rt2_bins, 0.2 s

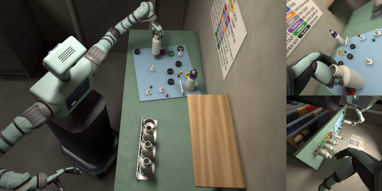R 406 -376 247, 84 9 -53, -10 99 0, 81, tips 13 -10 103, 18 89 104, 3 90 105. L 241 654 221, 0 0 -100, -100 2 0, 26, tips 12 -19 104, 21 -57 105, 5 -58 105. Base. Camera 791 -420 1306, -29 47 -83, 85 53 0

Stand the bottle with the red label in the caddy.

0 128 128 128 128 128 128 0 128 128 128 128 128 128 128 128 128 146 115 137 127 129 101 219 128 128 128 128 128 128 128 128 128 128 128 128
